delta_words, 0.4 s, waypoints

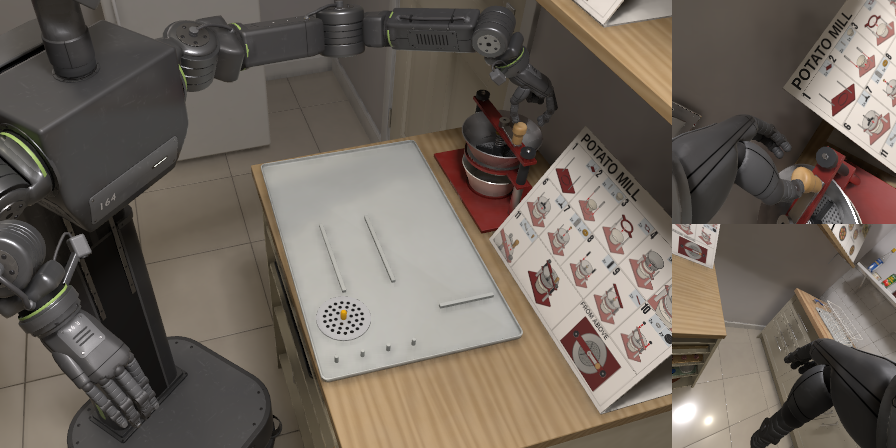R -254 693 430, 0 100 0, 84 0 -54, 81, tips 13 -10 103, 18 89 104, 3 90 105, -11 90 102, -24 88 86. L 381 775 1079, 0 100 0, -100 0 7, 35, tips 13 -16 104, 20 -63 105, 5 -64 105, -9 -34 54, -18 -33 48. Base. Camera 1012, 0 70 71, 100 0 0

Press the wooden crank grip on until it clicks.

R right 1 L right 11 down 8 near 1 tipaway 0 open 1t500500500i500500500m500500500r500500501l500500501 B500500500
